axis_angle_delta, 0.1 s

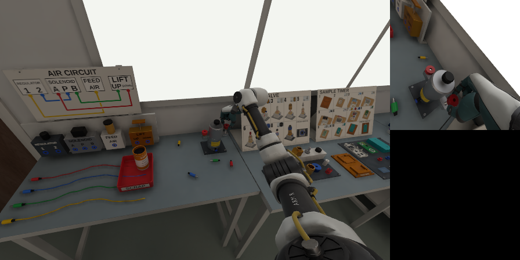R 549 -554 144, 0 -1 -100, 99 11 0, 12, tips 15 27 124, 16 64 125, 6 45 63, -10 42 56, -22 42 51. Base. Head -33 35. Camera 96 -54 624, 65 -44 -62, -54 -84 3

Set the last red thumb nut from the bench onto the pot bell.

position: -0.1 0.1 -0.6; rotation: -0.87 -0.17 0.47 1.1; gripper: 0.0; thumb: 0.3 2.1 -0.7; index: 0.2 -1.7 -0.6; middle: 0.0 0.0 0.0; ring: 0.0 0.1 -0.1; little: 0.0 0.0 0.0
base: 0.0 0.0 0.0
